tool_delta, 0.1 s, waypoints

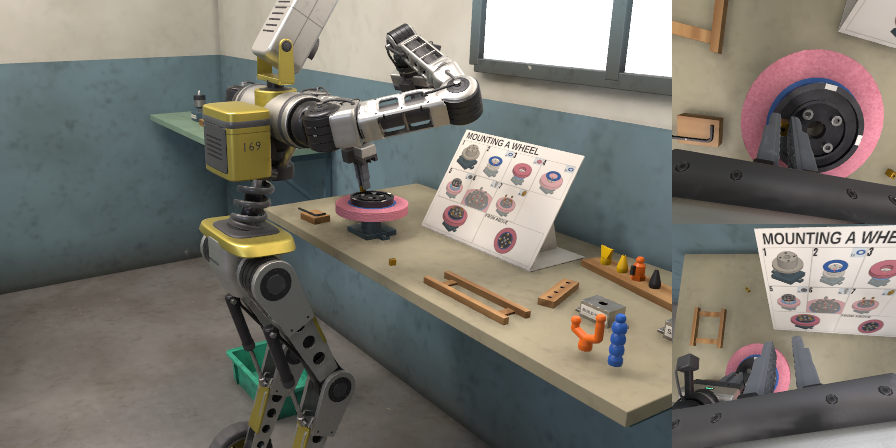R 229 273 1829, 35 87 36, 73 0 -69, 20. L 78 489 1912, 18 98 10, 52 0 -86, 10. Base. Camera 619, 0 30 95, 100 0 0

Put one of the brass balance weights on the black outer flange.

R500500500500500500500 L500499502500500500490 B500500500
